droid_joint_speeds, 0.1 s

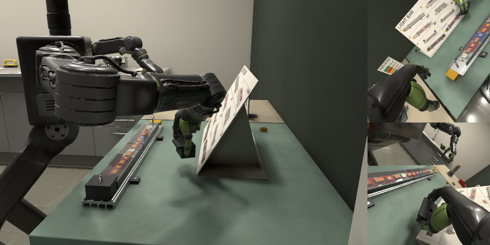R joints 84 77 -92 115 130 -62 -70, 344 -227 79, -3 17 -98, -7 98 18, 53, tips 16 12 124, 24 80 125, 6 80 125, -10 43 56, -22 41 51. L joints 85 98 -75 135 99 -60 -3, 327 295 145, 0 0 -100, -76 65 0, 71, tips 14 -4 124, 24 -90 125, 6 -90 126, -10 -40 66, -21 -39 59. Torso joints 379. Base. Camera 171 -990 368, 22 94 -28, 97 -23 0

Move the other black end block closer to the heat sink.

[-0.08, -0.73, -0.04, 0.10, -0.51, 0.45, 0.63, 0.60, 0.000, 0.000, 0.000, 0.000, 0.000, 0.000, 0.000, 0.000, 0.000, 0.000, 0.000, 0.000, 0.000, 0.000, 0.000, 0.00, 0.00, 0.00, 0.00, 0.00, 0.00, 0.00, 0.26, 0.000, 0.000, 0.000, 0.000, 0.000, 0.000, 0.000, 0.000, 0.000, 0.000, 0.000, 0.000, 0.000, 0.000, 0.000, 0.000, 0.000, 0.000, 0.00]
